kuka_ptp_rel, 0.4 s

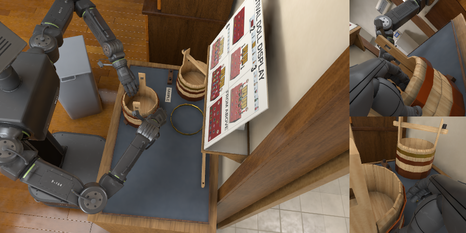R joints 63 21 -68 91 79 -54 29, 497 92 112, -37 41 -83, 75 67 -1, 57, tips 13 5 104, 18 74 106, 4 74 105, -11 74 102, -23 76 91. L joints 79 91 -100 138 94 -18 -29, 379 193 120, 26 -27 -93, -45 81 -37, 34, tips 12 -16 104, 17 -62 105, 4 -62 105, -11 -62 102, -23 -64 92. Torso joints 618. Base. Camera 571 -463 1183, 2 46 -89, 99 8 6

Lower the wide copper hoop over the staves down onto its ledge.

R: PTP_REL {A1 0.00, A2 -0.10, A3 0.01, A4 -0.19, A5 0.03, A6 0.01, A7 -0.12}
R: GRIP(55.5)
L: PTP_REL {A1 -0.11, A2 -0.11, A3 -0.07, A4 -0.35, A5 0.64, A6 0.12, A7 -0.80}
L: GRIP(30.2)
L: SET_thumb({thumb_x 0.3, thumb_y 1.0, thumb_z 0.4})
